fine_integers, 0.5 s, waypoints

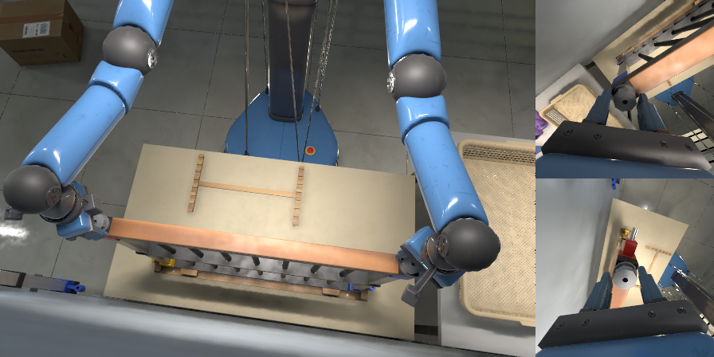R 733 -324 1236, 0 0 -100, -89 -45 0, 46. L 734 325 1237, 0 -1 -100, -70 -72 0, 46. Base. Camera 863 65 2010, -33 -6 -94, -13 99 -2
73340,-32367,123620,26769,-16420,-10,4624,73445,32497,123726,29038,-11818,63,4623,0,0,0

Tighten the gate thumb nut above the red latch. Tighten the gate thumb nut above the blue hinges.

73388,-32347,123669,29354,-11363,15,3514,73438,32498,123760,30702,-6398,74,3807,-10,-12,0
